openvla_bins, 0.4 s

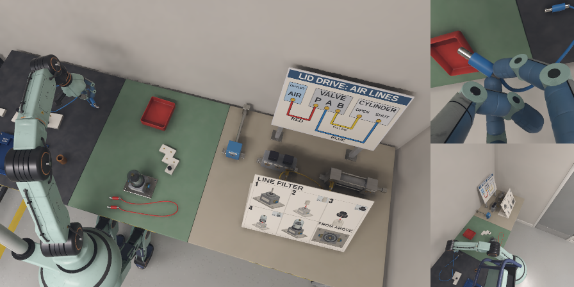R -512 -194 1357, 23 25 94, -39 -86 32, 18, tips 0 28 101, 9 -6 139, -10 -5 140. Base. Camera 1408, 0 -38 -92

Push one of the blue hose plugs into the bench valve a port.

192 129 77 183 142 193 28 128 128 128 128 128 128 128 128 128 128 128 128
